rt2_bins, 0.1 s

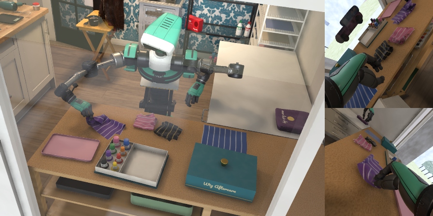R 654 -341 850, 6 30 -95, 23 93 30, 0, tips 16 40 126, 26 49 125, 8 51 127, -10 43 56, -22 42 51. L 491 227 921, 0 0 -100, -86 51 0, 19, tips 15 -30 124, 23 -63 125, 6 -64 125, -10 -40 66, -21 -39 59. Base. Camera 2040 152 1993, -81 -5 -59, -11 99 7

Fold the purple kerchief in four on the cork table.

0 128 125 125 130 128 128 255 128 128 128 128 128 128 128 128 128 128 128 128 128 128 128 128 128 128 128 128 128 205 128 128 128 128 128 128 128 128 128 128 128 128 128 128 128 128 128 128
